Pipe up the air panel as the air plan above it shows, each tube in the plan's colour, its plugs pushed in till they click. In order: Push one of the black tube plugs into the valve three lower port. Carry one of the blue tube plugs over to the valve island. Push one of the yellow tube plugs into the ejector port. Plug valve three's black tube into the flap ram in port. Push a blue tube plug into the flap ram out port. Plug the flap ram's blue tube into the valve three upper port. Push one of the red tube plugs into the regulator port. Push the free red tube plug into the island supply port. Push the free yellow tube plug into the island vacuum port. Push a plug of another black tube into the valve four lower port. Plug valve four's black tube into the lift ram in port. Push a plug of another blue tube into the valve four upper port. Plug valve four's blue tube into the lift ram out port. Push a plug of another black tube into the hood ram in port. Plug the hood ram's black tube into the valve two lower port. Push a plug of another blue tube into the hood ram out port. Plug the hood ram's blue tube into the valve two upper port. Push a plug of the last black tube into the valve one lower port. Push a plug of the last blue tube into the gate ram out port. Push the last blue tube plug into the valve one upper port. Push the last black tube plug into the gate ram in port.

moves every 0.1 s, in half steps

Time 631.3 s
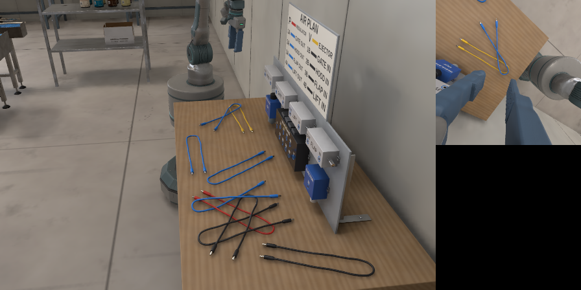C530 R516634713491599508456489589045e482571793

B570507500
B567506500
B564505500
B560505499
B555505499
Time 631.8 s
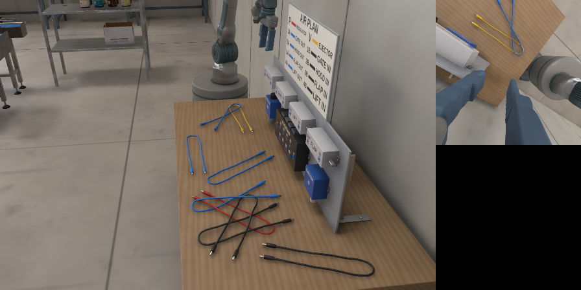C530 R552634716491599508456489589045e518571797

B550505500
B543504500
B536503500
B529503500
B521502500
